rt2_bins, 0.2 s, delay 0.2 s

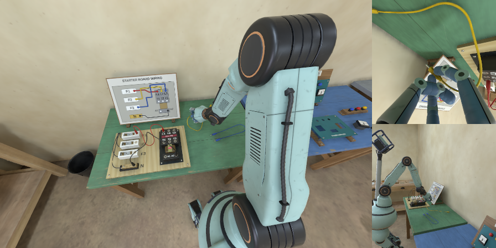R 515 -33 130, 70 18 -69, -22 98 3, 16, tips 0 29 102, 11 1 143, -9 0 142. Base. Head -20 53. Camera 42 185 718, 56 -20 -80, -34 -94 0

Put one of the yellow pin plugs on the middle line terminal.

0 119 142 132 153 136 117 253 128 128 128 128 128 128 128 128 128 128 128 128 128 128
